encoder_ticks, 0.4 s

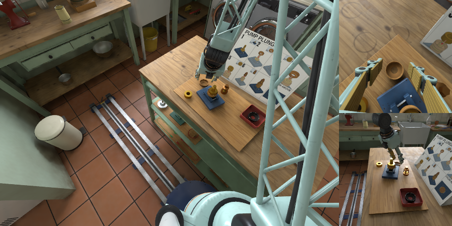R joints -24 43 126 -156 15 -11, 731 271 886, 43 7 -90, 18 -98 0, 77. Torso joints 166. Camera 41 235 1578, 46 19 -87, 38 -93 0
1777,2532,3484,271,2220,1924,77,166

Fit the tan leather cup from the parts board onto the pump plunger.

1778,2559,3483,232,2245,1963,77,166
